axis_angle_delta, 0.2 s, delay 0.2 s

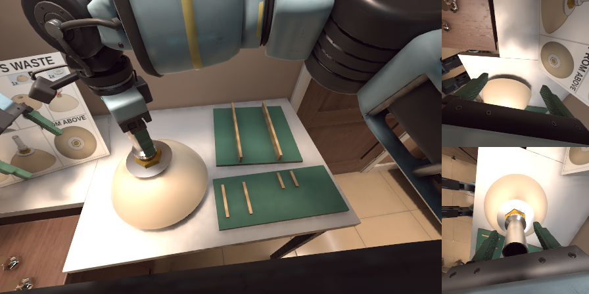R 447 128 205, 0 0 -100, 85 52 0, 74. L 480 374 149, -3 -37 -93, 99 -13 2, 110. Base. Head -6 52. Camera 185 -8 485, 62 -6 -78, -10 -99 0

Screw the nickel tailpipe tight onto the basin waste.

right position: 2.1 -6.6 -0.1; gripper: 8.4
left position: 0.0 0.0 0.0
head: -0.1 -0.1
